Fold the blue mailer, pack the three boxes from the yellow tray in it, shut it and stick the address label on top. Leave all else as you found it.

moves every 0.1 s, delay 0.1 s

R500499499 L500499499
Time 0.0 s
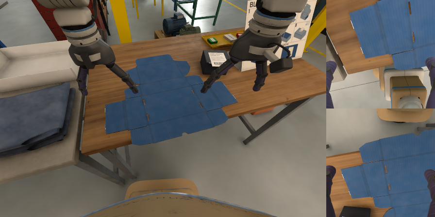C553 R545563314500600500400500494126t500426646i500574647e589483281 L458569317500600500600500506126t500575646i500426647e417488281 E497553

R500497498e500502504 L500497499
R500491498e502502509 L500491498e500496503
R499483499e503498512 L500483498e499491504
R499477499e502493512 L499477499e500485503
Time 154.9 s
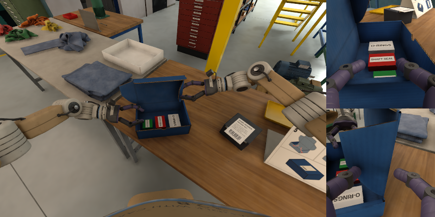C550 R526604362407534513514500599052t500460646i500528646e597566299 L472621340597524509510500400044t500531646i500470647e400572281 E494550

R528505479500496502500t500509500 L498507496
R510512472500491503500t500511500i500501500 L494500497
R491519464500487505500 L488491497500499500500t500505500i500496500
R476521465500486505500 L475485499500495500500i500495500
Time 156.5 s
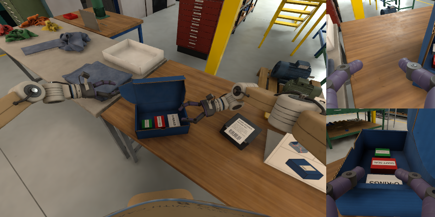C550 R521621343404524488487500599043t500468646i500528646e586569303 L442604369578534553557500418052t500534646i500466647e386565276 E494550

L520499470500506500500
Ri500503501 L521499467500509500500t500501500
Rt500502501 L526499469500510500500t500502500
L529499480500509500500
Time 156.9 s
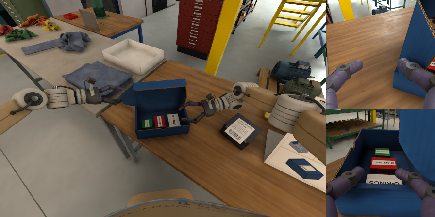C550 R521621343404524488487500599044t500468646i500529647e586568303 L452604358582534546549500413050t500533646i500466647e382568271 E494550

Ri500503501 L530499490500508500500t500503500
Rt500503500 L531498500500507500500t500505501
L528499506500505500500t500498501i500505500
L521499507t500497501
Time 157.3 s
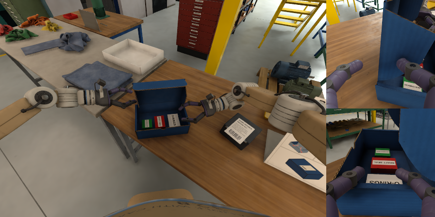C550 R521621343404524487487500599044t500469646i500530647e586568303 L465604355587534536538500408050t500533646i500466647e388569276 E494550

L513499506i500505500
Ri500502500 L508499504500500500500t500495500i500505500
L508499503t500495500i500505500
L509499503i500505500
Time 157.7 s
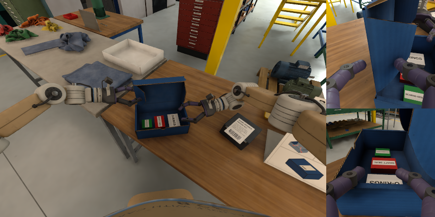C550 R521621343404524488487500599044t500469646i500530647e586568303 L469604357587534535537500407037t500526646i500473647e391568279 E494550

Rt500503500 L508499503t500501500i500505500
Ri500502500 L507499503i500505500
L508499503i500505500
Rt500503499 L509499503i500505500
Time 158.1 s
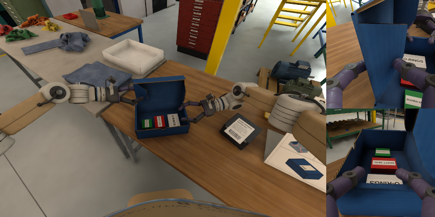C550 R521621343404524487487500599044t500469646i500530647e586568303 L471604358587534535537500407032t500526646i500478647e393569280 E494550

L508499503i500505500
Ri500503500 L508499503i500505500
Rt500503500 L508499502i500505500
L505499502i500505500
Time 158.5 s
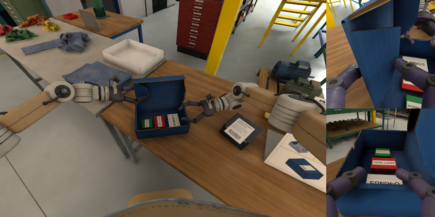C550 R521621343404524488487500599043t500470646i500530647e586568303 L475604359587534535537500407027t500527646i500484647e396569282 E494550

L501499502i500505500
L500499502i500505500
L500499501i500505500
L500499501i500506500
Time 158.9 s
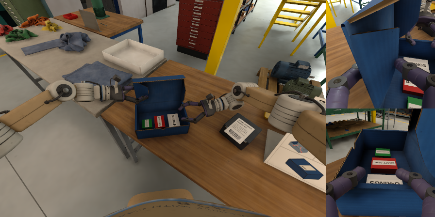C550 R521621343404524488487500599043t500470646i500530647e586568303 L475604360587534535537500407023t500528646i500488647e396568282 E494550

L500499501t500490497i500514493
L500499501t500477492i500529482
Lt500467485i500539470
Lt500474488i500531476
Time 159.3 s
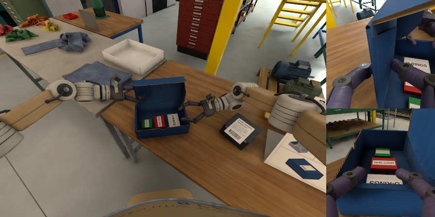C550 R521621343404524487487500599043t500470646i500530647e586568303 L475604360587534535537500407004t500519643i500498643e397568283 E494550

Lt500475488i500532477
Rt500502501
Li500533476
Lt500480492i500528482
Lt500492497i500511494
Lt500501500i500499500
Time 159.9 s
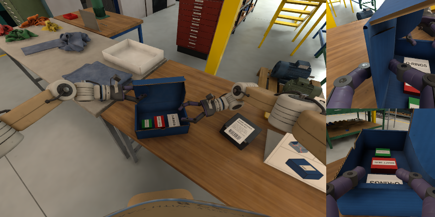C550 R521621343404524487487500599044t500469647i500530647e586568303 L475604360587534535537500407004t500518644i500498644e397568283 E494550

Lt500502500i500498500
Rt500503499i500502500
hold
L499499499t500502499i500497499
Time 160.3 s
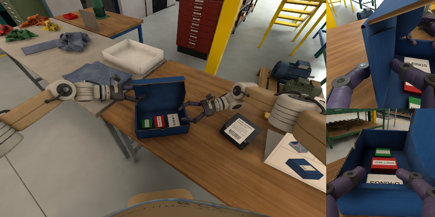C550 R521621343404524487487500599043t500470646i500530646e586568303 L474604360587534535538500407010t500521644i500495644e397568283 E494550

Rt500502500 L492499495t500515501i500476501
L484499490500501500500t500519502i500471501
Ri500502501 L476499486t500519501
L471499485t500513501i500490501
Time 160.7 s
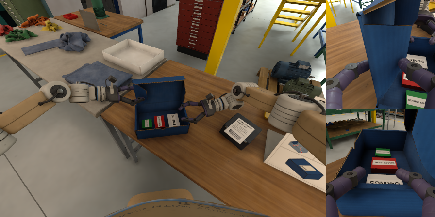C550 R521621343404524487487500599043t500470646i500530646e586568303 L469604358587534535537500407046t500537645i500474645e393568280 E494550

Rt500502500 L468499482t500503500i500499501
R501510497 L466496480499500499500t500496501i500498501e472495480
R503503498 L478487484494500498500t500495500
R506496499 L494476491490500497500t500495500
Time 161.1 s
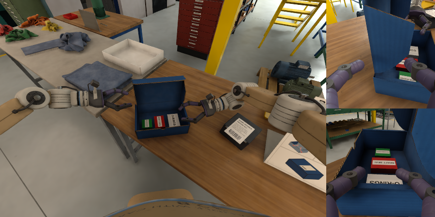C550 R521620343404525487487500599044t500470646i500530647e587568303 L455602350588534534537496407057t500541646i500467646e381567271 E494550

R515490501500500501500 L506464499487499497500t500495500
R524485501t500501500 L511455504484498498500t500495500
R530485500t500499500i500500499 L514453505483498499500t500497500i500506499
R533487500t500498500i500499499 L517454506483497500500t500498500i500500501
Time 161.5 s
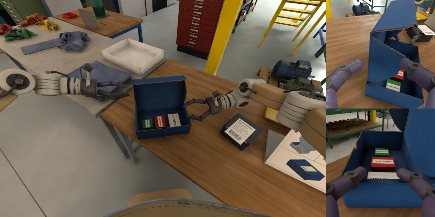C550 R530616344404524488487500599043t500471646i500531647e592564302 L458585350588538529540475412052t500535646i500467646e382558275 E494550

R523491499 L527466508483497502500i500499500
Ri500499500 L536479509484498504500
L528490506489499503500
R499499498
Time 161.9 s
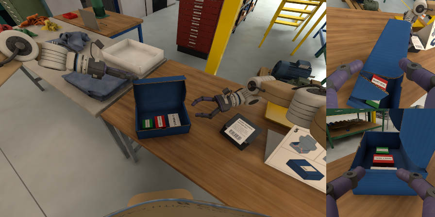C550 R536614344404524487487500599044t500470646i500530646e594562302 L469575353586546522543459420052t500535646i500466647e390550284 E494550

hold
hold
hold
hold
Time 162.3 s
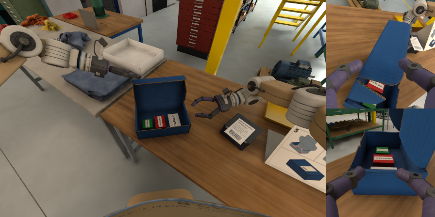C550 R536614344404524487487500599044t500470646i500530646e594562302 L470575354586547522544457421052t500535646i500466646e393548286 E494550

R499498497
hold
hold
L513508500501499500500e514512505
L525516501503498501500e518520505
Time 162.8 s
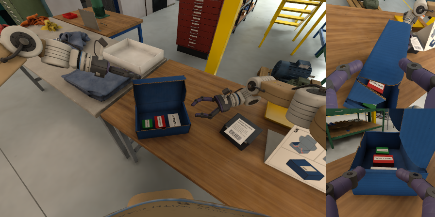C550 R536614344404524487487500599044t500470646i500530646e594562302 L471575354586547522544458421052t500535646i500466646e394551286 E494550

L523520493505500502500e510522499
L512518483508503502500
L504518475511506503500
L501518472513507503500
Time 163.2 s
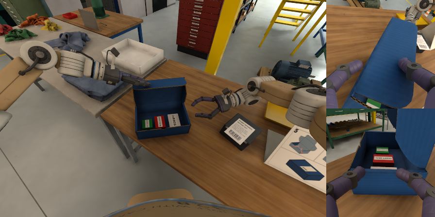C550 R536615344404524487487500599044t500470646i500530646e594562301 L479584350585547525543466416052t500535646i500466646e394560283 E494550

L501519473512507503500
L501522476512507503500
L501524478512507504500i500501500
L500525480513507504500
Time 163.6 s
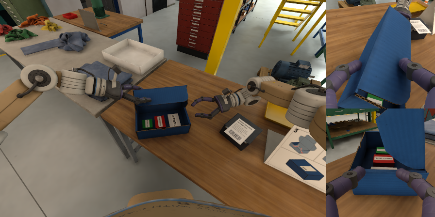C550 R536615344404524487487500599044t500470646i500530646e594563302 L480593340585547525535485408055t500536646i500465646e389568277 E494550

L499526483513508504500t500495499i500507499
L498526486513508504500t500490498i500513498
L498525488514508504500t500485497i500518496
L497524491514508504500t500488498i500513498
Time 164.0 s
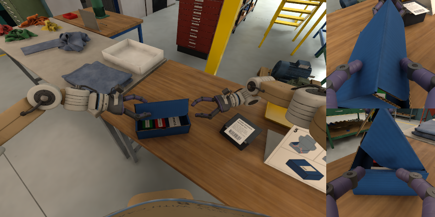C550 R536615344404524487487500599044t500470646i500530646e594563302 L480603334585546525525506403048t500534646i500469646e387573272 E494550

L497522493513507504500t500492499i500507499
L497522494513507505500t500497499i500502500
L499517495510506504500t500499500i500501500
L500513495507504503500t500502500i500499500
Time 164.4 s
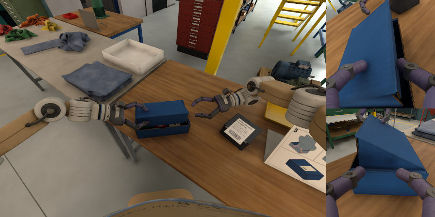C550 R536615344404524487487500599044t500470646i500530646e594563302 L479612331585547525513527405043t500531645i500471645e386576269 E494550

L500507494502501501500t500503500i500498500
L500503494497499499500t500501500i500501500
L501501494493497498500t500503500i500500499
L501501493492496498500t500510500i500492500
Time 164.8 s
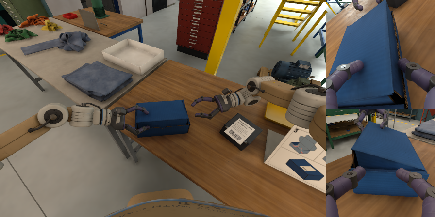C550 R536615344404524487487500599044t500470646i500530646e594563302 L480615329585547525513528405051t500533646i500466646e386578267 E494550

L502503493489494497500i500490500
L502506493487493496500i500490500e501503499
L503507495486492496500i500492500e503504500
L502507497487493497500i500494501
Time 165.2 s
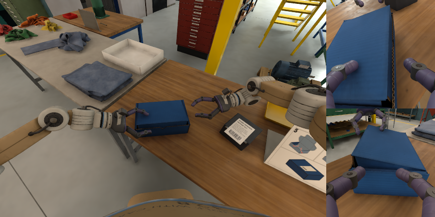C550 R536614344404524487487500599044t500470646i500530646e594562302 L481617326585547525522511403069t500543646i500457646e386579266 E494550

L501507498491495497500
L500507499495497498500
L500504499i500499501
L500501499498500500500t500494501i500504501
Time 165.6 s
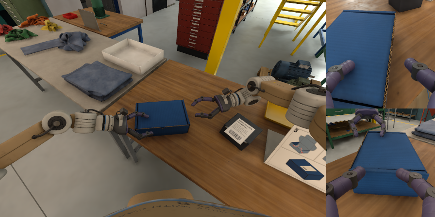C550 R536614344404524487487500599044t500470646i500530646e594562302 L481619326585546525529500404072t500543646i500454646e387581265 E494550

L499493498t500488500i500512500
L497483498t500488500
L497475499t500494500i500512500
L496475498t500495500i500505500
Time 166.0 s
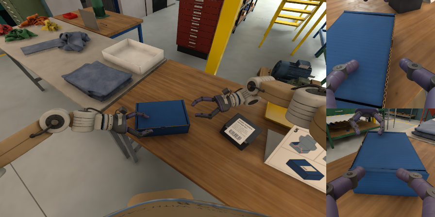C550 R536614344404524487487500599044t500470646i500530646e594562302 L481616326585547525529498404054t500533646i500463647e386580265 E494550

L498484498i500505500
L499493499t500499500i500502500
Lt500494499i500511498
Lt500499500i500503500
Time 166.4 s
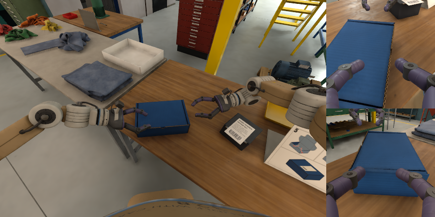C550 R536614344404524487487500599044t500470646i500530646e594562302 L480610326585547525529498404044t500529646i500469647e385577266 E494550

R499497499501501500500 Lt500494499i500508498
R496493504506504498500 Lt500502501i500498501
R494488509512506495500
R495484511515507494500
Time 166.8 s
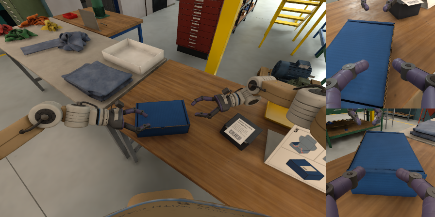C550 R535613346404526493491494599044t500470646i500530647e598563299 L480610326585547525529498404035t500526646i500475646e385577266 E494550

R497484511515507494500 Lt500502500
R501485510515508494500
R503487508515508494500
R505489506516508494500e521510477
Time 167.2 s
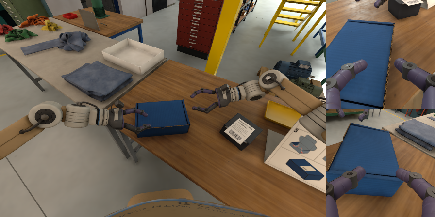C550 R534608352407535510500473596044t500470646i500530647e608570290 L480610326585547525529498404040t500529646i500472647e384577266 E494550

R505490504516508495500e519507478
R505491503515508495500
R506491503515508495500
R506491503515507495500
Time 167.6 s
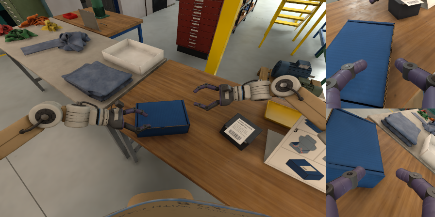C550 R536605354412539526506454589044t500470646i500530647e614573282 L480610326585547525529498404040t500529646i500472647e384577266 E494550

R505491503516507494500
R504492503515508494500
R506492503515508495500
R508493502515507495500
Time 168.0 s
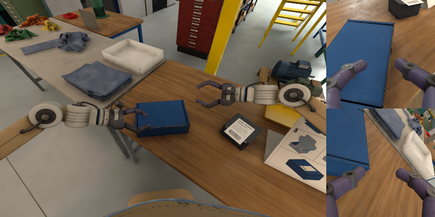C550 R539601357420538547511432573044t500470646i500530647e620575273 L480610326585547525529498404040t500529646i500472647e384577266 E494550

R510495501516507495500
R513497500516507495500
R515499498514507495500
R510499498509505497500
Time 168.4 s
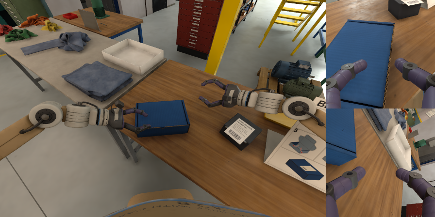C550 R545600358428531562511417554044t500470646i500530647e623576265 L480610326585547525529498404040t500529646i500472647e384577266 E494550

R503499498
hold
R499499499
hold
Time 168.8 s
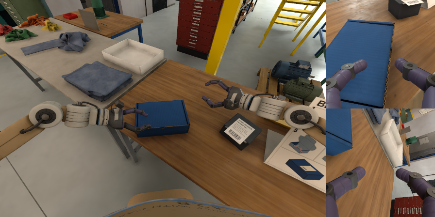C550 R547600358431529566512414550044t500470646i500530647e624577263 L480610326585547525529498404040t500529646i500472647e385577266 E494550

hold
B500502497
B500508488
B500516476
B501524465
